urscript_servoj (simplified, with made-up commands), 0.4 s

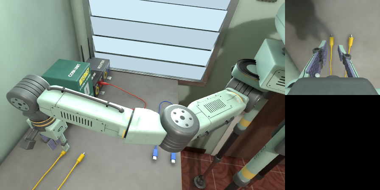R joints -63 95 81 52 -94 -100 99, 761 386 66, 1 -9 -100, -100 -3 -1, 30. Torso joints 594. Base. Camera 416 606 597, 24 -72 -65, -92 -38 8
servoj([-1.1067, 1.6596, 1.4197, 0.9071, -1.6375, -1.7508, 1.7232])
rq_move(190)
set_torso([0.594])
set_base([0.000, 0.000, 0.0000])

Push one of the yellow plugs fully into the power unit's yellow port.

servoj([-1.0932, 1.6506, 1.4244, 0.8820, -1.6301, -1.7494, 1.7453])
set_base([0.000, 0.000, 0.0001])
